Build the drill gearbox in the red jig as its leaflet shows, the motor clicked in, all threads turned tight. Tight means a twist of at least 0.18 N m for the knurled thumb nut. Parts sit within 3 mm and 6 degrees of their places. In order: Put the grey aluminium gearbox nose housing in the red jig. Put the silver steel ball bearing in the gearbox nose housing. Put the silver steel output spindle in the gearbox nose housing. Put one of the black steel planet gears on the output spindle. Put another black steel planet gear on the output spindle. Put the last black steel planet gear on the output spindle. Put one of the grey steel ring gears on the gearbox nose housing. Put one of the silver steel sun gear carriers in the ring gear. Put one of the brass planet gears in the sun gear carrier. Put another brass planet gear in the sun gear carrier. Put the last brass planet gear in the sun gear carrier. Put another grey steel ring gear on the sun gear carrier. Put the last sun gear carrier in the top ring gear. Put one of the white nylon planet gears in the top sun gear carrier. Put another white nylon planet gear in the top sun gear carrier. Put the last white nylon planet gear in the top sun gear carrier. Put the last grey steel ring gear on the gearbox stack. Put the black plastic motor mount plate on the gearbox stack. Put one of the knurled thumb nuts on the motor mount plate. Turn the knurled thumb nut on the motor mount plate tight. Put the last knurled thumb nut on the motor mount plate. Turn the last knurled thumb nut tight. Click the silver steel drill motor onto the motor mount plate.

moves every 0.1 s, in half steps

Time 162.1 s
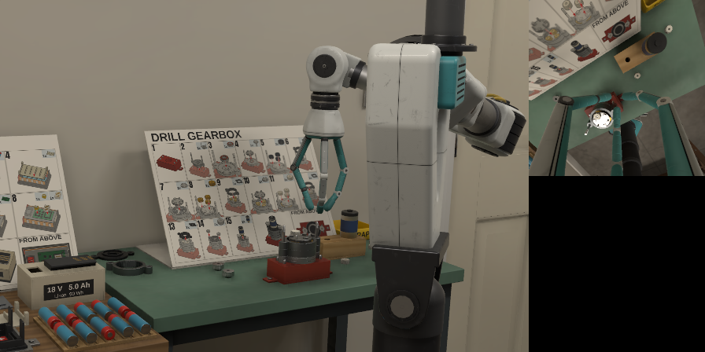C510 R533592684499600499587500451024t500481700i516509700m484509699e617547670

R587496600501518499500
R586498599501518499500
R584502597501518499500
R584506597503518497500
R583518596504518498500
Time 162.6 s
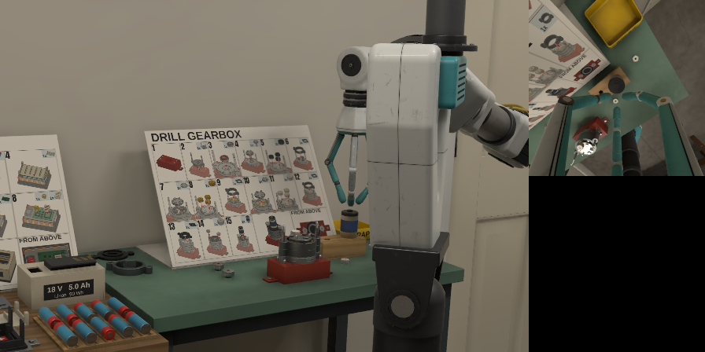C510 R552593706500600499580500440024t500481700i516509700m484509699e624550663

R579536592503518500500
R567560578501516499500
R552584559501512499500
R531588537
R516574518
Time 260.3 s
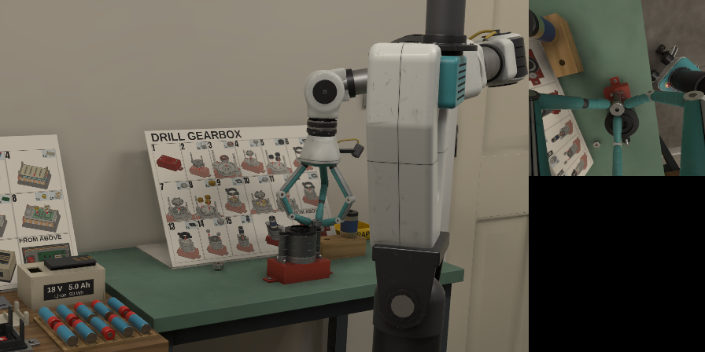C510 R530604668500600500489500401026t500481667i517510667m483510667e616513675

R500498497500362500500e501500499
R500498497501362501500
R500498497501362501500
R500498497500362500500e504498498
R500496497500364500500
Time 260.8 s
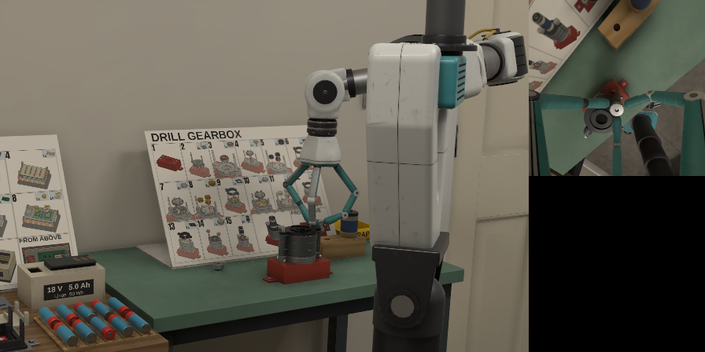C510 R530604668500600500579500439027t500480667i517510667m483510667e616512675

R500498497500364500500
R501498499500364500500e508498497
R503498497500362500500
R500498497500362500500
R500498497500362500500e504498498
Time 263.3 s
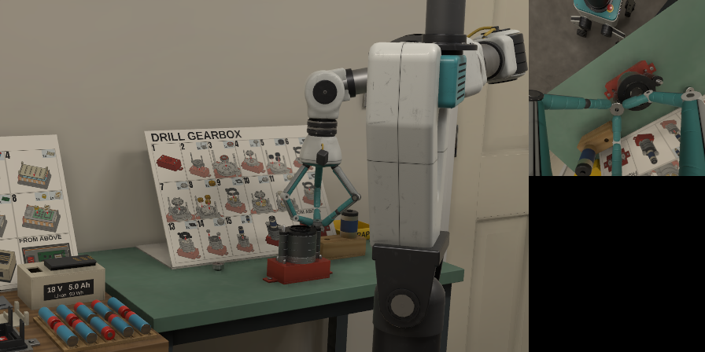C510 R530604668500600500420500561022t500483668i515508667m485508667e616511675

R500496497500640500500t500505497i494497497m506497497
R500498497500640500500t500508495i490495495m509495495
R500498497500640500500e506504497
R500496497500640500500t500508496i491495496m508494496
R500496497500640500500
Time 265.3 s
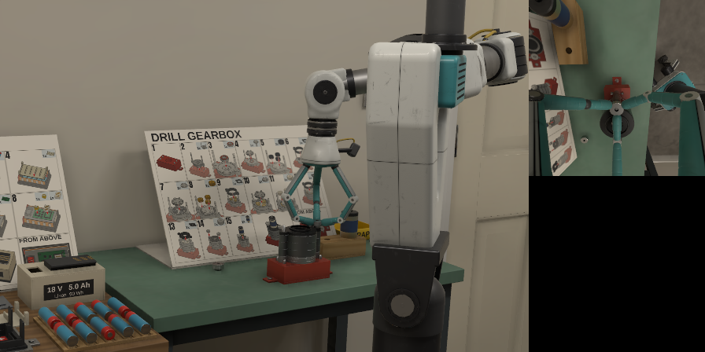C510 R530604668500600500490500401018t500485666i514508667m487508667e617512675

R500496497500640500500
R501496499500640500500e503506497
R501496499500640500500
R501496499500632500500t500505498m506494496
R501496499500594500500
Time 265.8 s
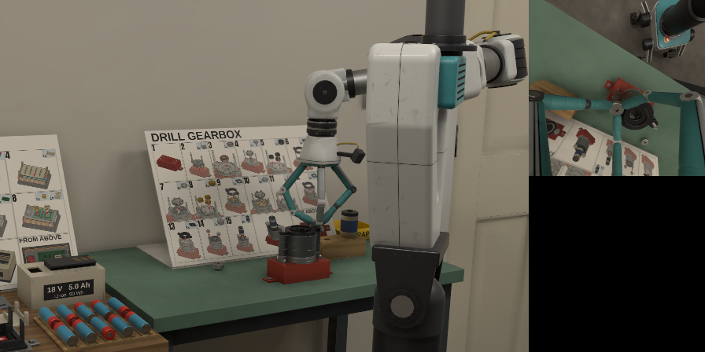C510 R530604668500600500410500457018t500485667i514508667m487508667e617513675

R500496497500550500500
hold
Rt500504498i495497497m505495496
R503496497t500503499i496498498m503496497
hold
R503496497500494500500t500502499i498499499m502498499
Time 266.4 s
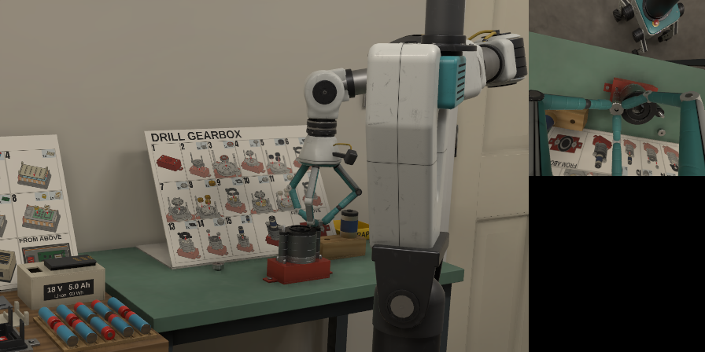C510 R530604668500600500402500478019t500484667i514508667m486508667e616513675

R501498499500480500500t500500499i500499500m501500500
R501498499500452500500t500499500i501500500m499500500
R500498497500414500500t500498500i501500500m499501500e501502499
R501498496500384500500t500498500i502501500m498501500
R500498497500368500500t500497500
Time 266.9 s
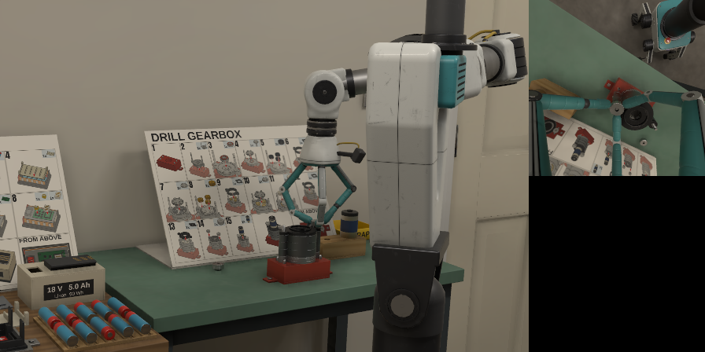C510 R530604669500600500421500439023t500482667i515509667m485509667e616513675

R500498497500364500500e506500497
R500498497500364500500t500499500m499501500
R500498497500364500500i501500500m499501500
R500498497500362500500m499501500e501498499
R500496497500362500500i501501500
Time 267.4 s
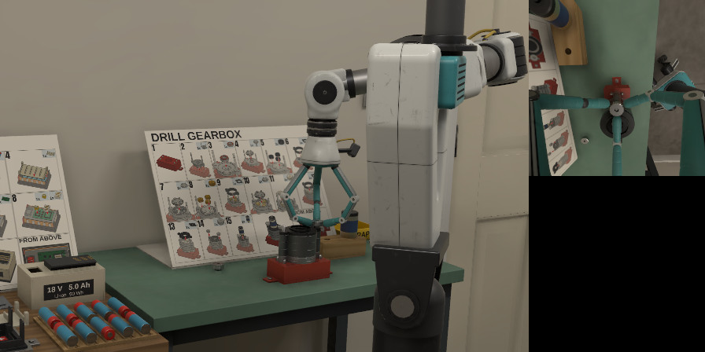C510 R530604668500600500510500400027t500480667i517509667m483510667e616512675

R500496497500362500500
R500496497500362500500e504498498
R500498497501362501500
R500498497501362501500e507502495
R503498497500364500500
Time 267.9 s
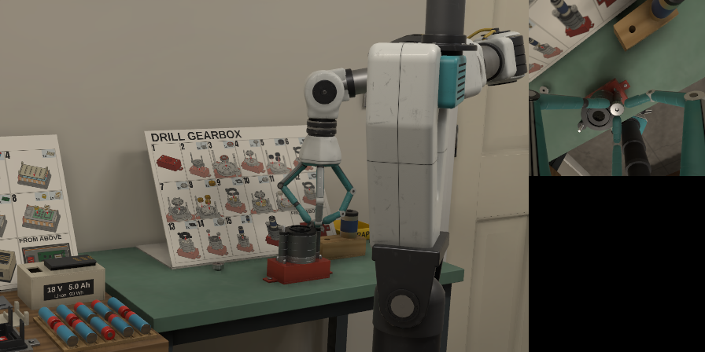C510 R530604668500600500590500457028t500480667i518510667m483510667e616512675

R503498497500364500500
R500498497500364500500e504498498
R500498497500362500500
R500498497500362500500
R500498497500362500500e501500499
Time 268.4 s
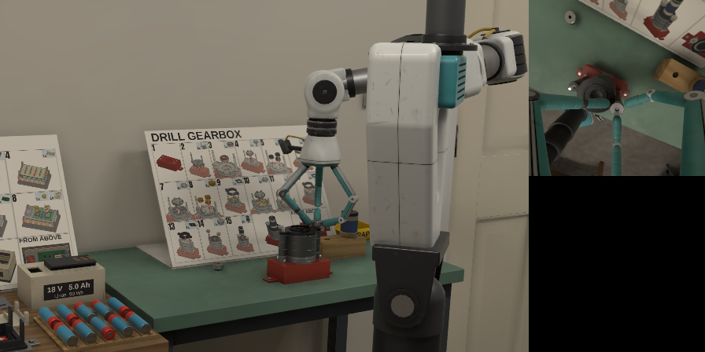C510 R530604668500600500584500554028t500480667i518510667m483510667e616511675

R500498497500362500500
R500496497500362500500
R501498499500362500500e506500497
R500498497500364500500
R500498497500364500500
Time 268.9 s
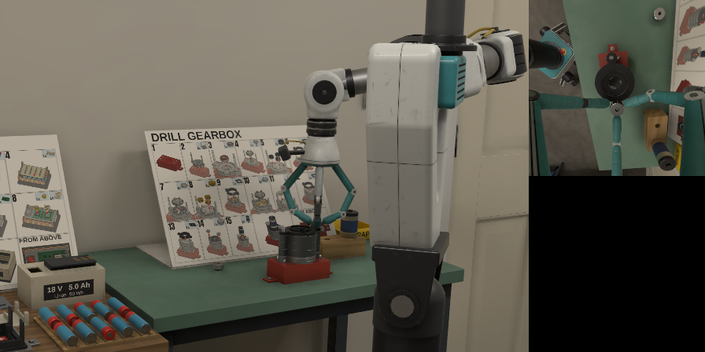C510 R530604668500600500497500600028t500480667i518510667m483510667e616511675

R500496497500364500500e508498497
R500496497500362500500
R500498497500362500500
R500498497500362500500e504498498
R500498497500388500500
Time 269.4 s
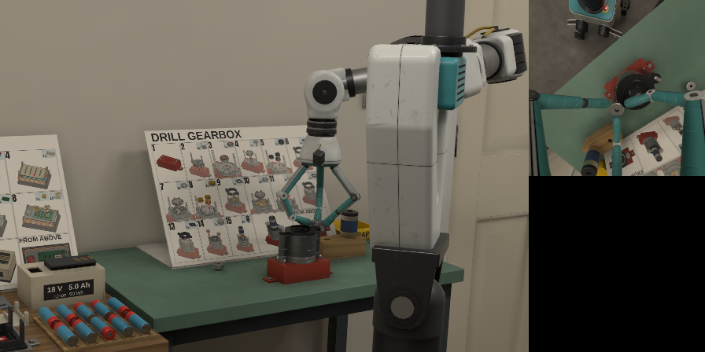C510 R530604668500600500413500550028t500480667i518510667m483510667e616511675

R501498499500430500500
hold
hold
hold
hold
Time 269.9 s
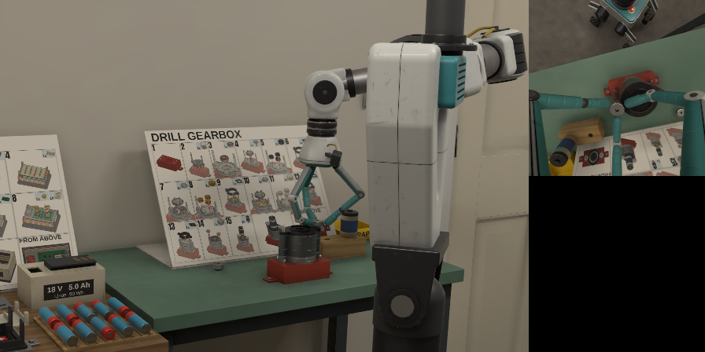C510 R530604668500600500402500522028t500480667i518510667m483510667e616511675

R500496497500544500500t500502500i498498500m502499500
R500496497500588500500t500505500i496497500m504498500
R500498497500618500500t500501500i499499500m501499500e506504497
R500498497500628500500t500503499i496498498m504498498
R500498497500630500500t500505497i493496496m507496496
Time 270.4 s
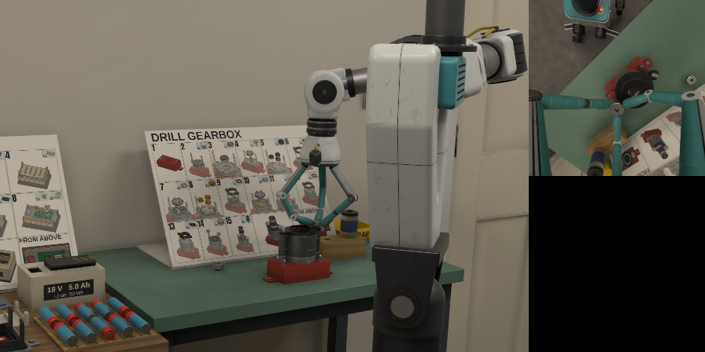C510 R530604669500600500431500572022t500483667i515508667m485509667e616511675

R500498497500630500500t500508496i490495495m510494495
R500498497500630500500m508495496e501502499
R500496497500632500500t500508496m508495496
R500496497500632500500
R500496497500632500500e503502497
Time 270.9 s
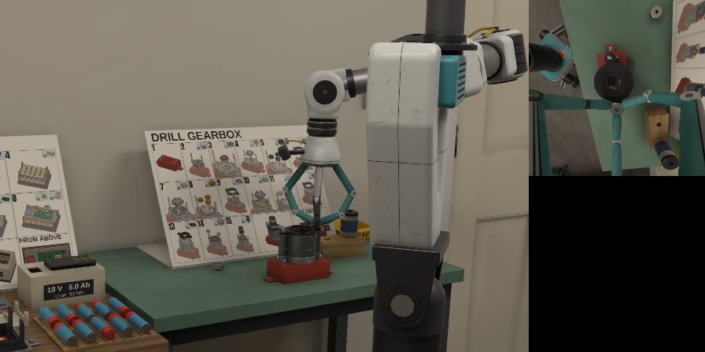C510 R530604668500600500521500598018t500484666i514508666m487508666e616511675

R500496497500630500500
R500496497500630500500e503506497
R500496497500632500500
R500496497500632500500
R500496497500632500500e506502497
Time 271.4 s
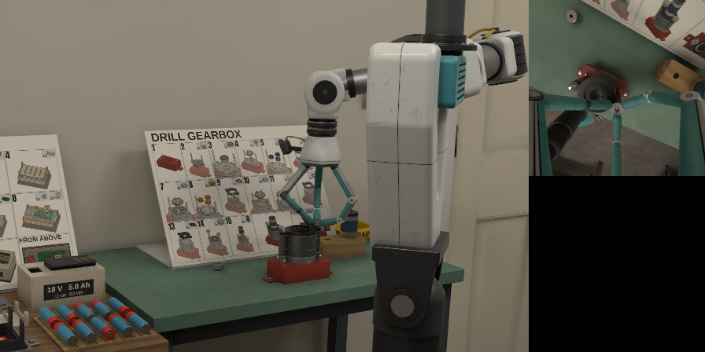C510 R530604668500600500593500538018t500485666i514508667m487508666e616511675

R501496499500630500500
R501496499500630500500
R501496499500632500500t500506497i492495496e503502497
R501496499500632500500
R501496499500632500500
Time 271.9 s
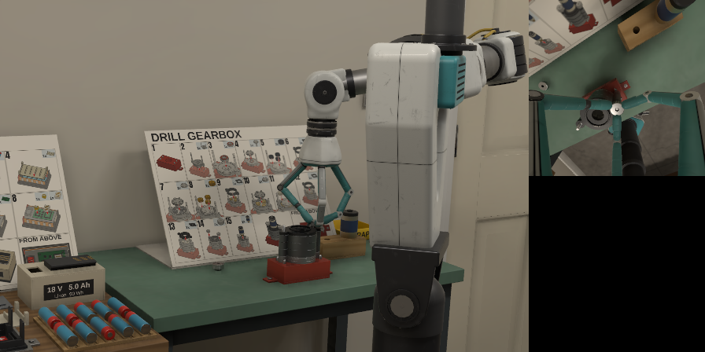C510 R530604668500600500583500445018t500484666i514508667m487508667e616512675

R501496499500630500500e503504497
R501496499500630500500m508496496
R501496499500632500500
R503496497500632500500e503500497
R501496496500632500500
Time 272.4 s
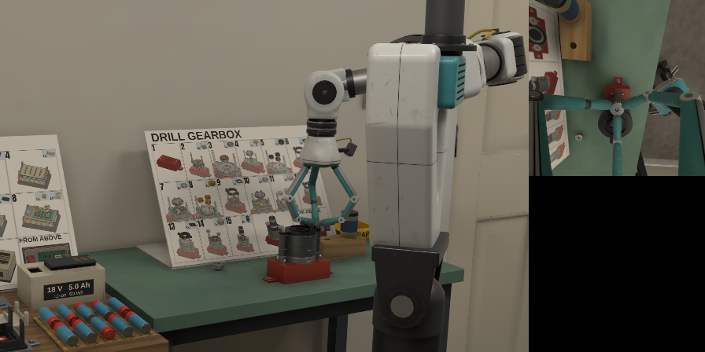C510 R530604669500600500501500400018t500485666i514508667m487508667e616512675

R501496496500630500500e506506497
R501496496500630500500
R501496496500630500500
R501496496500632500500e506502497
R501496496500624500500i492496496m507496497
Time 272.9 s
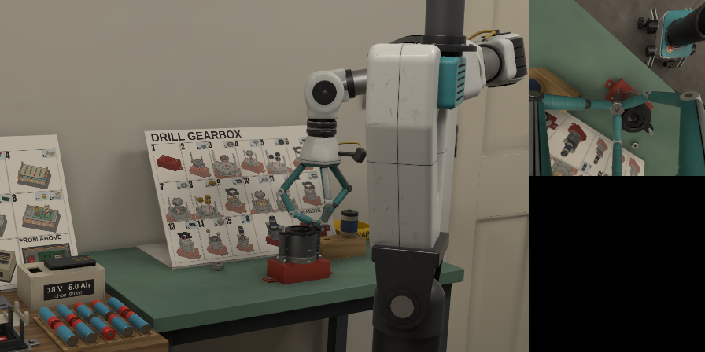C510 R530604668500600500418500443018t500485666i514508667m487508667e616513675

R500496497500588500500
R500496497500546500500
hold
Rt500505498i493496496m506496497
hold
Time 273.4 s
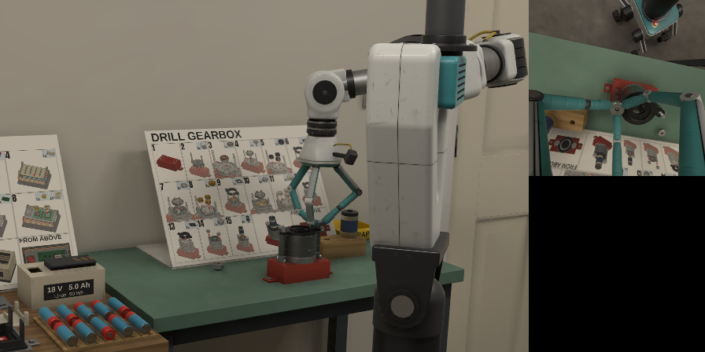C510 R530604669500600500402500478018t500484667i514507667m487508667e617513675

hold
R501498496500486500500t500503498i496498498m503498498
R501498496500468500500t500500499i499500500m501500500
R501498496500432500500t500499500i501501500m499501500
R500498497501400499500t500498500i502501500m499501500e503502500
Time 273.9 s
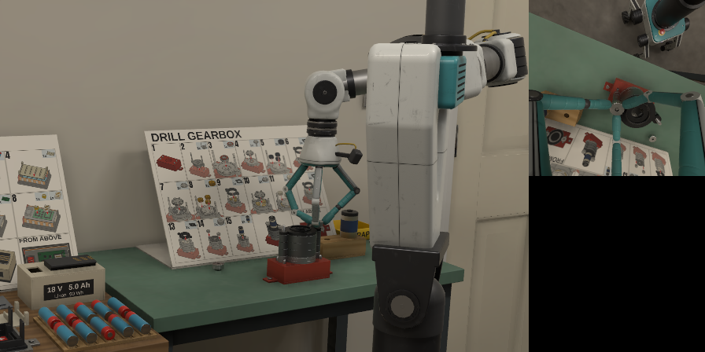C510 R530604668500600499411500455021t500483667i515509667m485508667e617513675

R500498497503378500500t500498500i503501500m499502500
R500498497501368501500t500497500m499502500
R501498499500366500500t500499500e506498497
R501498499500366500500t500499500m498501500
R500498497500366500500
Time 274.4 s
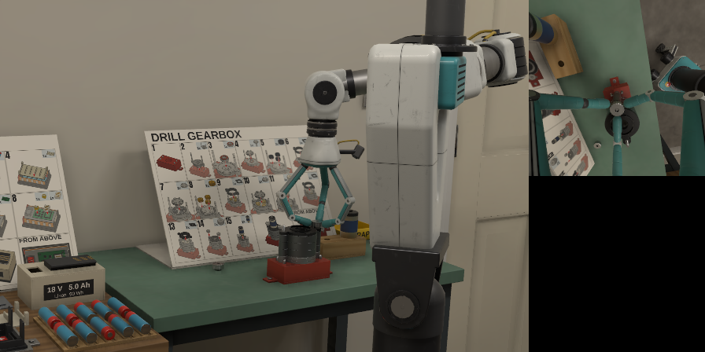C510 R530604668500600500487500401026t500480667i517510667m483510667e616513675

R500498497500364500500t500499501e504500498
R500498497500364500500i501501500
R500498497500364500500
R500498497500366500500e504496498
R500496497501366501500
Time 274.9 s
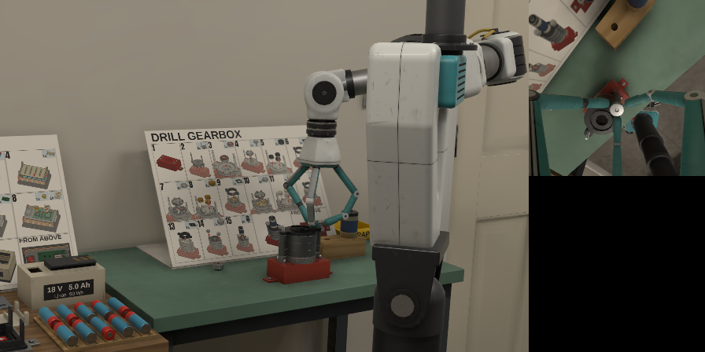C510 R530604668500600500577500436028t500479668i518510667m483510667e616512675

R500496497501366501500e507500495
R501498499500364500500
R500498497500364500500
R500498497500366500500e506502497
R500498497500366500500
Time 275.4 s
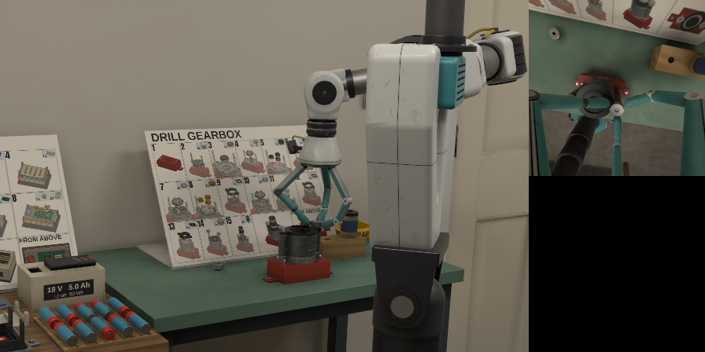C510 R530604668500600500595500530028t500479668i518510667m483510667e616512675

R500498497500366500500
R501498499500364500500
R500498497500364500500e504496498
R500496497500364500500
R500498497500372500500
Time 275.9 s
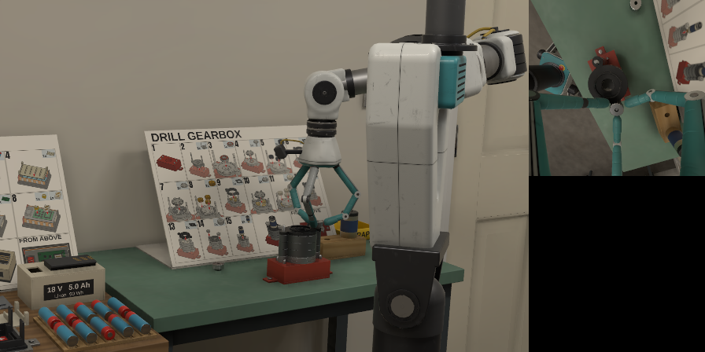C510 R530604668500600500525500597028t500479668i518510667m483510667e616511675

R500498497500410500500
hold
R503496497500484500500
hold
hold
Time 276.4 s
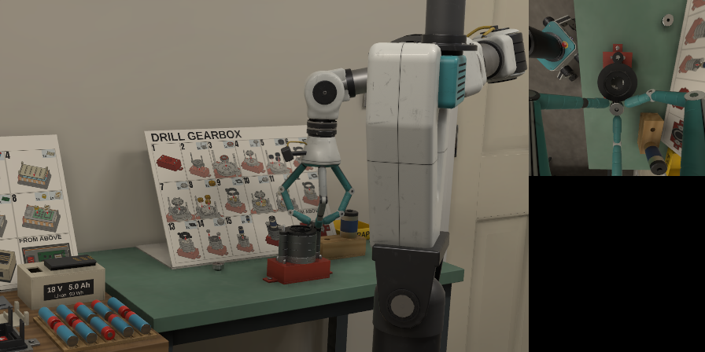C510 R530604668500600500495500600028t500479668i518510667m483510667e616511675

R500498497
Rt500505500i496498500m504497500
hold
Rt500505500i496498500m504497500
Rt500501500i499500500m501500500
Rt500506496i494496496m506496496
Rt500511492i488492492m513493492
Rt500515490i484490489m516490489
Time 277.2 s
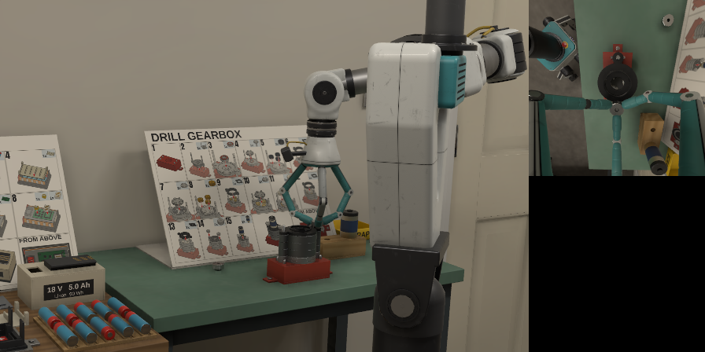C510 R530604668500600500496500600018t500485667i514508666m487508667e616511675

Rt500513492i485491491
R501496499500522500500e506504497
R501496499500562500500i485492491
R500496497500600500500
R500496497500620500500e508506497
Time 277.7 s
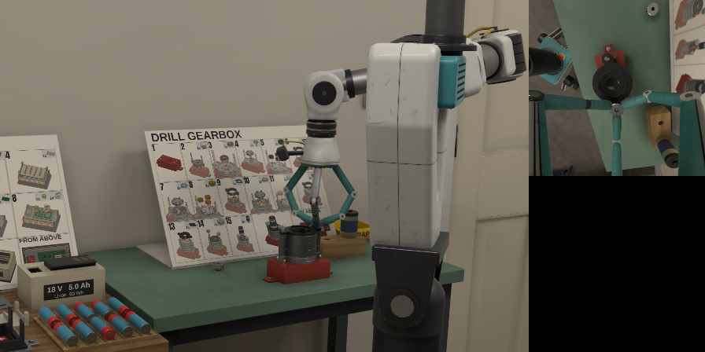C510 R530605668500600500525500597018t500485666i514508666m487508666e616511675

R500496497500626500500
R500496497501628501500
R500496497501628501500
R500496497501628501500e506502497
R500496497499628501500
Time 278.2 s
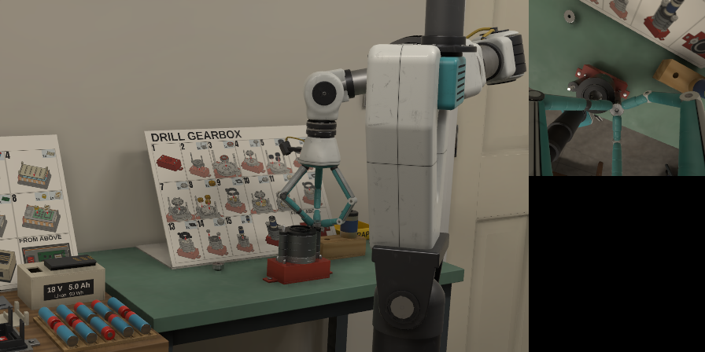C510 R530605668500600500593499537018t500485666i514508666m487508666e616512675

R500496497499628501500
R500496497500628500500
R500496497500628500500e506502497
R500496497500604500500
R500496497501564501500
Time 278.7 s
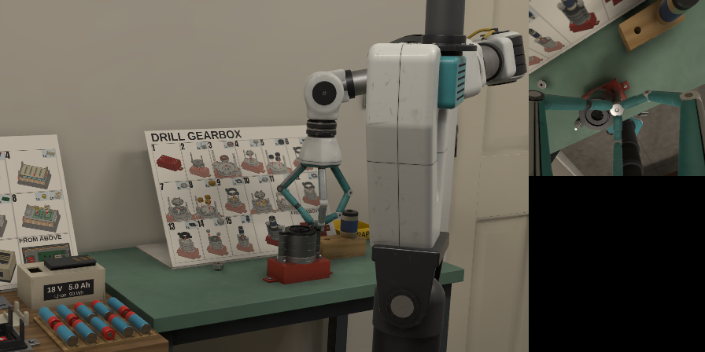C510 R530605668500600500586500449018t500486666i515507666m487509666e616512675

Rt500512494i483494491m515488490
hold
R501496499500502500500
Ri482496491m514487490
R500496497500508500500
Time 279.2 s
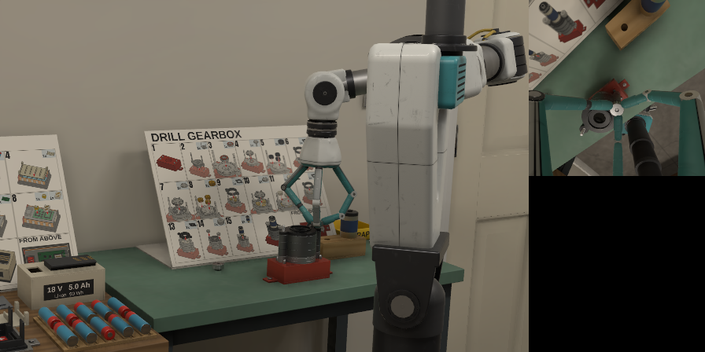C510 R530605668500600500579500439018t500486666i515506666m487510667e616512675

R500496497500546500500
R500496497500590500500e508504497
R500496497500622500500
R500496500500628500500t500511494i481496490m514486489
R500496500500592500500
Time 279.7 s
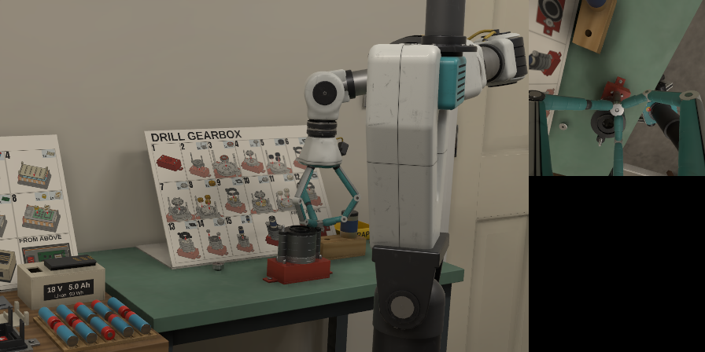C510 R530605668500600500530500405018t500486666i515506667m488511667e616512675

R500496500501550501500
Ri481497490m512483489
hold
Ri481498490m511481489
hold
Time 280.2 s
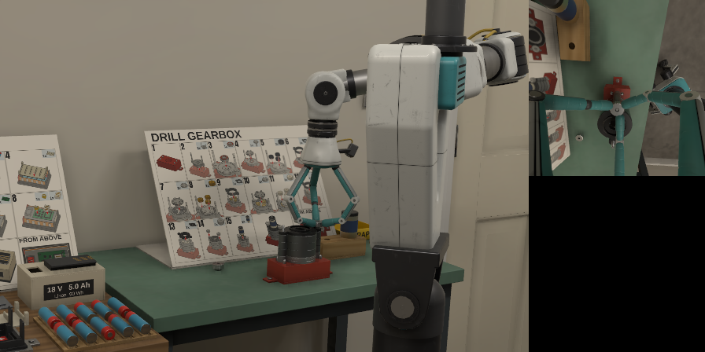C510 R530605668499600500509500400018t500486666i514507666m489512667e617512675

R500496500500516500500
R499496499500542500500
R499496499500564500500m510480488e504506498
R499496499500576500500
R500496500500566500500
